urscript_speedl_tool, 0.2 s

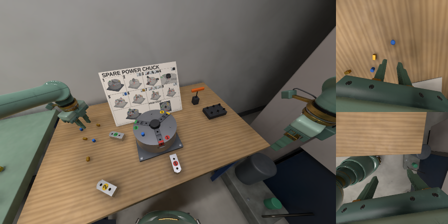R 387 339 192, 0 100 0, 86 0 51, 80. L -440 475 367, 1 100 -1, 18 1 98, 29. Base. Camera 536, 0 72 69, 100 0 0

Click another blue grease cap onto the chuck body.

speedl(in_tool([0.000, 0.000, 0.000, 0.00, 0.00, 0.00]), a=5) # right
rq_move(70) # right
speedl(in_tool([0.173, -0.012, 0.052, -0.01, 0.02, 0.01]), a=5) # left
rq_move(189) # left
set_base([0.000, 0.000, 0.00])
